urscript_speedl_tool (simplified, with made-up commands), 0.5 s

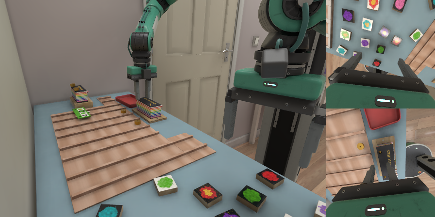R -83 220 753, -1 100 0, 84 1 55, 35. L 170 167 283, 0 100 0, -71 0 70, 110. Base. Camera 304, 0 34 94, 100 0 0

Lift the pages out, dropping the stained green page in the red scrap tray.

right: speedl(in_tool([-0.029, 0.031, 0.033, 0.01, 0.00, 0.00]), a=5)
right: rq_move(174)
left: speedl(in_tool([0.000, 0.000, 0.000, 0.00, 0.00, 0.00]), a=5)
left: rq_move(0)
set_base([0.000, 0.000, 0.000])
